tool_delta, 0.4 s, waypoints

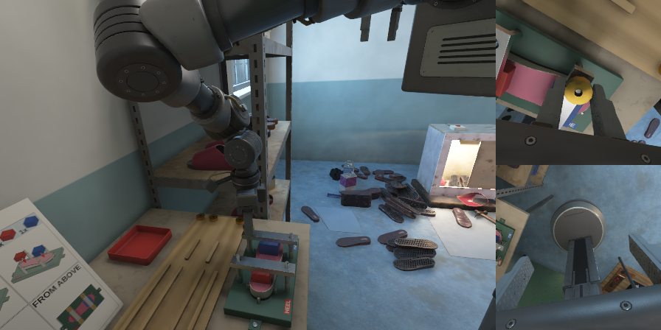R 382 -49 799, 0 100 0, 88 0 48, 110. L -19 385 518, 0 100 0, -3 0 100, 29. Base. Camera 488, -2 38 92, 100 6 0

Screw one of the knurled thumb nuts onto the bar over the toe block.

R500500500 L499500500500500502515 B500500500
